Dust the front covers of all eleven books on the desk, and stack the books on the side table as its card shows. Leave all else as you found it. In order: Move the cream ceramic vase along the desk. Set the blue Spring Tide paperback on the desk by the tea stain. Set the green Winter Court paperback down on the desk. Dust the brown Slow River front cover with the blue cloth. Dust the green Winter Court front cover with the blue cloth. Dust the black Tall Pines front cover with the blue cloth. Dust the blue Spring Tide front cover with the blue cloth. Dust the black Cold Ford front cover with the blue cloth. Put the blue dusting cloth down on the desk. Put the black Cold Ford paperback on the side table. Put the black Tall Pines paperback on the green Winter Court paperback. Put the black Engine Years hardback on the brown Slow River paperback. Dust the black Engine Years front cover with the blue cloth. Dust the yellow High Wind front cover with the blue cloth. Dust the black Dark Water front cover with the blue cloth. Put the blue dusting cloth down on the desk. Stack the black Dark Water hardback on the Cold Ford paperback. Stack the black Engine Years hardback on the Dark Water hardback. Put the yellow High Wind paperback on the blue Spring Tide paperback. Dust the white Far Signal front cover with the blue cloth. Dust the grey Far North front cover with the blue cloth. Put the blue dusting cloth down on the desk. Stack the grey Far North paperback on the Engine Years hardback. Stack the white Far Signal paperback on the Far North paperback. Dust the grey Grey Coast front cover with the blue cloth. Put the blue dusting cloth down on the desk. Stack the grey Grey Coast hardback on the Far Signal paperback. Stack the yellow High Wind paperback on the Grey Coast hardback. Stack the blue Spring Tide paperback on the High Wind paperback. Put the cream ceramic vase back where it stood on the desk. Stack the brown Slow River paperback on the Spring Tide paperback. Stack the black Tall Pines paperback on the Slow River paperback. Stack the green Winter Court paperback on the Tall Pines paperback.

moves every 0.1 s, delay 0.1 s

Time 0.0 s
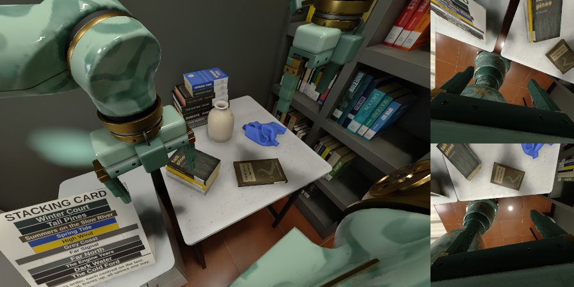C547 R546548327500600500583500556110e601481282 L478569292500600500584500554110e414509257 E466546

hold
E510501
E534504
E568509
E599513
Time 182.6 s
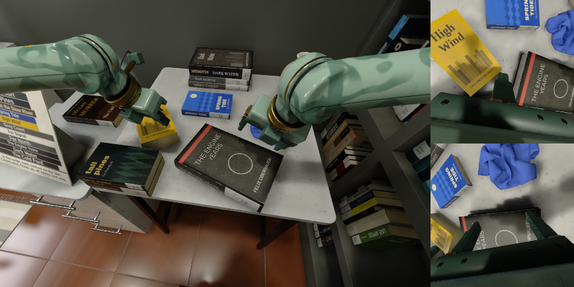C552 R531585325492592537586525456092e601515279 L469584335533590529588482456000e385530289 E509552

R528505540485506497500 L497492490495492501500
R528504540486506497495 L497492491496492501500
R527503539487506497500 L497492491496492502500
R525502536487506497500 L498493491496492502500
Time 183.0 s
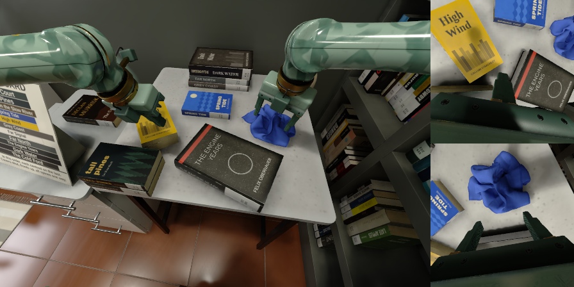C552 R543587341497599515583511445082e596519283 L468581331528592527593481469000e385527289 E509552

R518501527490504498500 L499494493497494501500
R511501516495503498500 L499496495498496500500
R506500507
R503499502500500499497
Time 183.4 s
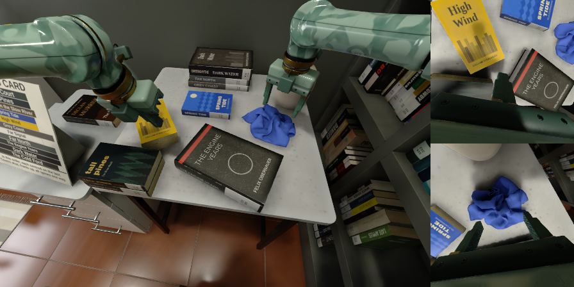C552 R551588352499600500579501439082e585524289 L467579328524594526596481478000e385524289 E509552

hold
hold
hold
hold
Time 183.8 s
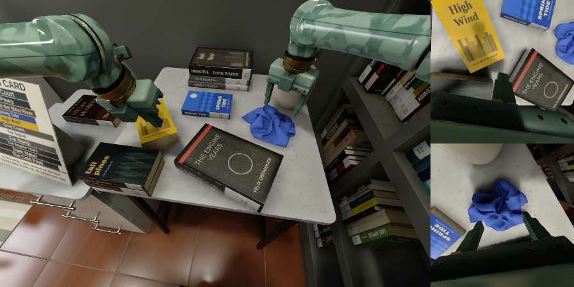C552 R552588353500600500579500439079e584525289 L467579328524594526596481478000e385524289 E509552

R498505500
R496512500
R493523500
R491530500
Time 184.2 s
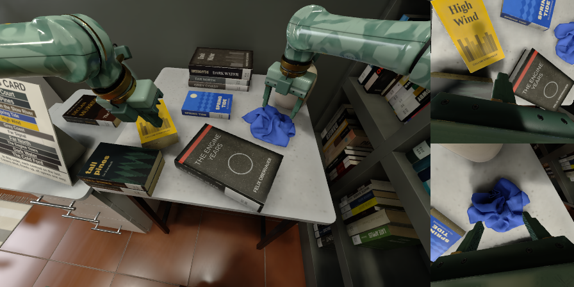C552 R551592353500600500579500439079e584526289 L467579328524594526596481478000e385524289 E509552

R493532500
R496529499
R499523499
R500516499
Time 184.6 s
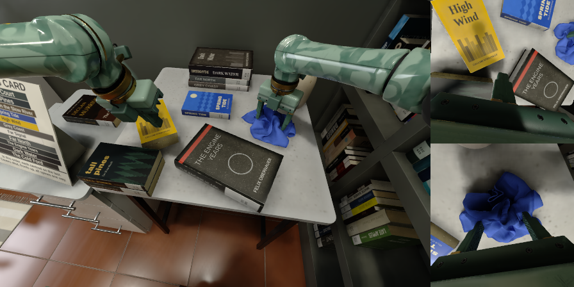C552 R548605353500600499579500439079e581534291 L467579328524594526596481478000e385524289 E509552

R500508500
hold
hold
R500501499500500500490
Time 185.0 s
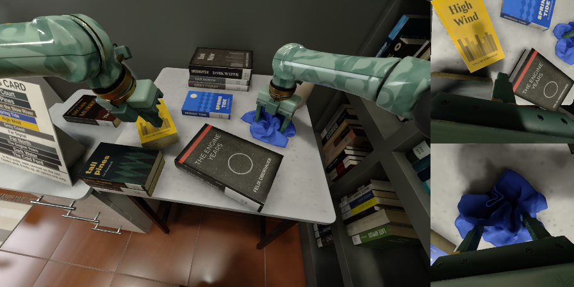C552 R548608354500600500579500439079e581536291 L467579328524594526596481478000e385524289 E509552

R500501499500500500490
R501501499500500500490
R501501500500500500490
R500501500500500500490
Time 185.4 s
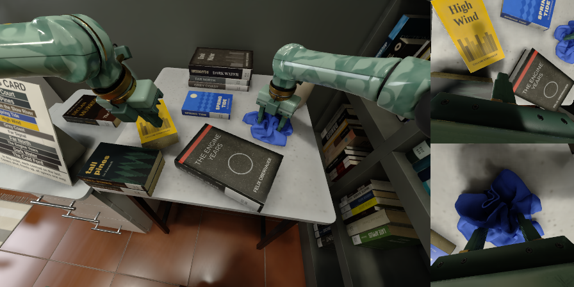C552 R548608354500600500579500439059e581536291 L467579328524594526596481478000e385524289 E509552

R500501499500500500490
R500501499500500500490
R501501499499500500490
R501501499499500500490
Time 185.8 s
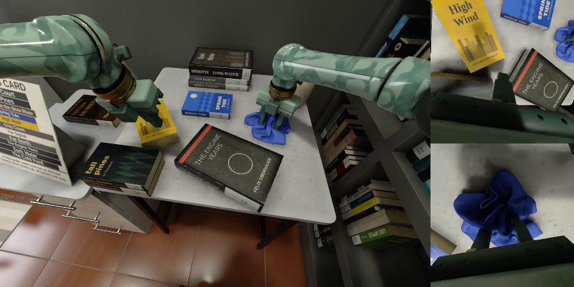C552 R548608354500600501579501439040e581536291 L467579328524594526596481478000e385524289 E509552

R500501499500500500490
R500501499500500499490
R501501499500500499490
R501501500500500500490
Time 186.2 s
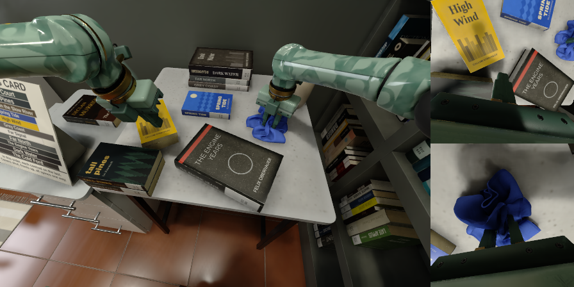C552 R548608354500600500579500439021e581536291 L467579328524594526596481478000e385524289 E509552

R501501500500500500490
R500501499499500500493
R500501499499500500493
R500501499500500500494
